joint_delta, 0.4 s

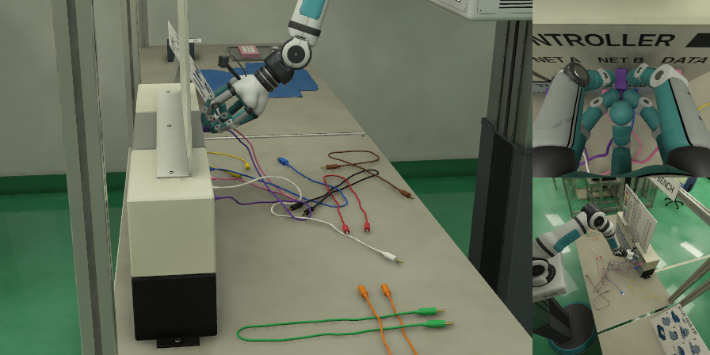R joints -19 66 93 -150 31 -49, 739 175 177, 76 0 -65, -52 -59 -61, 21, tips 0 -24 146, 23 -8 147, 5 8 145, 13 -17 93, -9 -2 145. Torso joints 970. Base. Camera 843 1965 716, -12 -93 -35, -99 12 0

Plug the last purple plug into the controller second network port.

R503506480505494491485t500500500i500500500m494489493r500500500l514502492 B500500500
